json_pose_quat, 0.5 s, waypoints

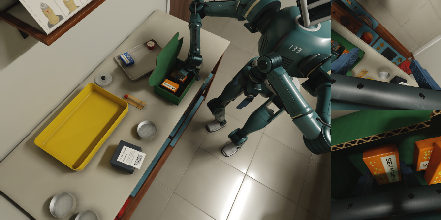R 405 -298 25, 18 -33 -93, 87 50 -1, 55. L 362 81 311, 15 -9 -98, 49 87 0, 110. Base. Camera 904 361 1071, -26 -40 -88, -88 47 5
{"right": {"position": [0.405, -0.298, 0.025], "rotation": [0.163, 0.492, 0.849, -0.100], "gripper": 0.055}, "left": {"position": [0.362, 0.081, 0.311], "rotation": [0.086, 0.254, 0.963, -0.024], "gripper": 0.110}, "base": [0.000, 0.000, 0.000]}

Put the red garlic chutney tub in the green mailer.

{"right": {"position": [0.406, -0.297, 0.024], "rotation": [0.162, 0.492, 0.850, -0.097], "gripper": 0.069}, "left": {"rotation": [0.085, 0.252, 0.964, -0.022]}}
